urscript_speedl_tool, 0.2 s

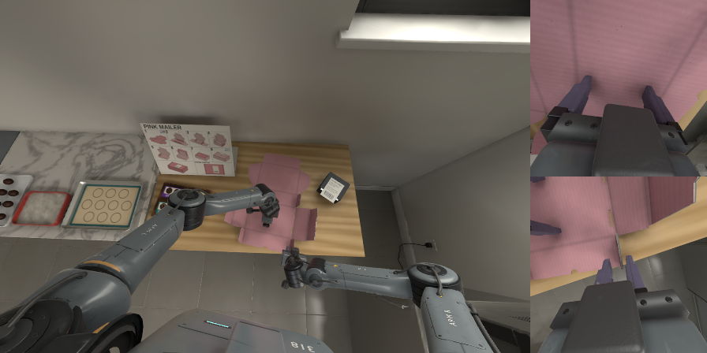R 120 904 -12, 7 94 34, 98 0 -21, 27. L 16 959 156, 0 100 0, -20 0 -98, 94. Base. Head 12 69. Camera 974, 0 93 36, 100 0 0

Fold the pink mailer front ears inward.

speedl(in_tool([0.004, 0.001, 0.030, 0.00, 0.00, -0.02]), a=5) # right
rq_move(192) # right
speedl(in_tool([-0.003, 0.001, 0.031, 0.00, 0.00, 0.00]), a=5) # left
rq_move(1) # left
set_base([0.000, 0.000, 0.00])
set_head([0.00, 0.00])
